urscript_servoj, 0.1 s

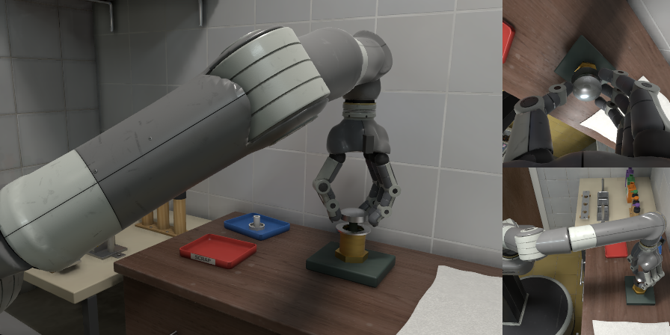R joints 54 58 80 69 -94 114 25, 675 -187 120, 0 0 -100, 65 -76 0, 49, tips 0 -36 176, 30 30 177, 0 36 178, -30 29 177. Torso joints 609. Base. Camera -94 -497 369, 80 57 -20, 58 -81 1
servoj([0.9408, 1.0068, 1.3921, 1.2091, -1.6404, 1.9825, 0.4362])
rq_move(173)
set_thumb([0.000, -0.036, 0.176])
set_index([0.030, 0.030, 0.177])
set_middle([0.000, 0.036, 0.178])
set_ring([-0.030, 0.029, 0.177])
set_torso([0.609])
set_base([0.000, 0.000, 0.0000])

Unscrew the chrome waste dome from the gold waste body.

servoj([0.9416, 1.0050, 1.3915, 1.2102, -1.6370, 1.9793, 0.0103])
rq_move(198)
set_thumb([0.000, -0.030, 0.175])
set_index([0.030, 0.029, 0.177])
set_middle([0.000, 0.029, 0.177])
